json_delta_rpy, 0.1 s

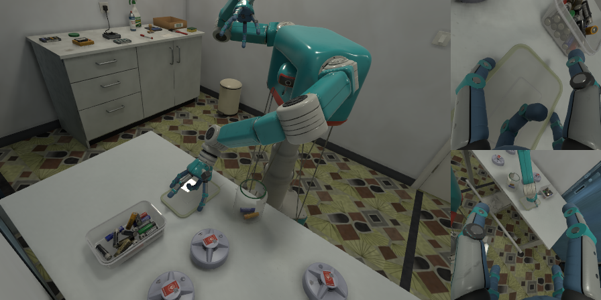R 321 -30 413, 21 73 -65, 88 -44 -21, 126, tips 0 -73 123, 72 0 123, 0 72 123, -72 0 123. L 516 432 12, 46 42 -78, 58 52 63, 49, tips 0 79 120, 64 0 125, 0 17 79, -66 0 125. Camera 515 966 615, -16 -78 -61, -99 12 10

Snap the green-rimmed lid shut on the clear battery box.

{"left": {"position": {"x": 0.6, "y": 0.6, "z": 11.2}}}
